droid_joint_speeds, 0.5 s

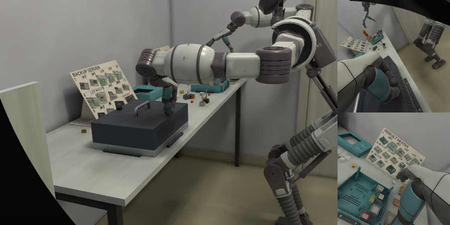R joints 61 105 -23 127 82 -56 38, 580 -464 1015, 0 0 -100, 100 0 0, 119, tips 21 -28 143, 30 144 145, 6 145 145. L joints 141 93 -107 94 129 -91 -90, 513 599 916, -1 -5 -100, 1 100 -5, 3, tips 22 -40 152, 24 -73 153, 9 -56 79. Torso joints 336. Base. Camera -34 1877 1325, 38 -88 -29, -92 -39 -4

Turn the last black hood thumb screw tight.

[0.00, 0.00, 0.00, 0.00, 0.00, 0.00, 0.00, 0.00, 0.000, 0.000, 0.000, 0.000, 0.000, 0.000, 0.000, 0.000, 0.000, 0.00, 0.00, 0.00, 0.00, 0.00, 0.00, 0.00, 0.96, -0.006, 0.066, 0.025, -0.008, -0.057, 0.025, 0.000, 0.000, 0.000, 0.000, 0.001, 0.000, -0.002]
